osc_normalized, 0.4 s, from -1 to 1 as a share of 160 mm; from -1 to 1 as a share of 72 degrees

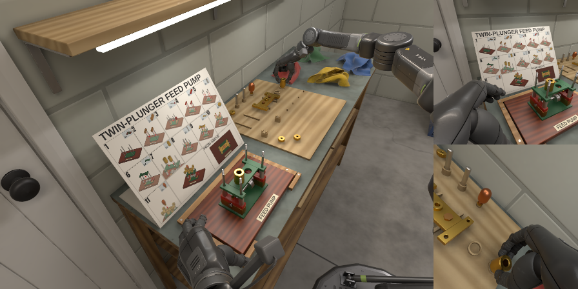R 472 -744 50, 0 0 -100, 99 -17 0, 20, tips 15 28 124, 24 63 125, 6 64 125, -10 40 63, -21 39 57. L 519 137 152, -13 -60 -79, -89 43 -18, 96, tips 15 12 123, 21 -106 124, 4 -106 125, -13 -107 122, -28 -104 102. Base. Camera 426 362 610, 26 -71 -65, -96 -28 -8

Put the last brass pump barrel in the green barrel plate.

[0.017, 0.201, 0.332, 0.000, 0.000, 0.003, 0.90, -0.002, 0.007, -0.003, -0.001, -0.009, -0.002, 0.000, 0.000, 0.000, 0.001, -0.001, -0.021, 0.000, 0.002, -0.016, 0.000, 0.000, 0.000, 0.000, 0.000, 0.000, -1.00, 0.000, 0.000, 0.000, 0.000, 0.000, 0.000, 0.000, 0.000, 0.000, 0.000, 0.000, 0.000, 0.000, 0.000, 0.000, 0.000, 0.000, 0.000]
